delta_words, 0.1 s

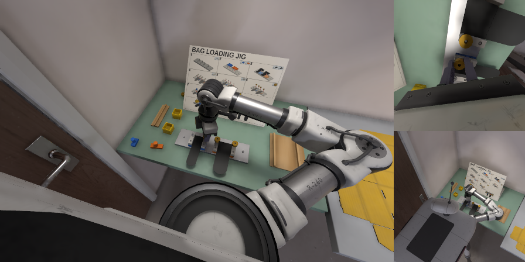R 38 503 344, -1 100 0, 17 0 -98, 23. Base. Camera 1380, 0 81 59, 100 0 0

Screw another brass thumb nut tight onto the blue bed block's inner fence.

R right 0 tipnear 1 cw 31 tipright 1 close 23 B500500500
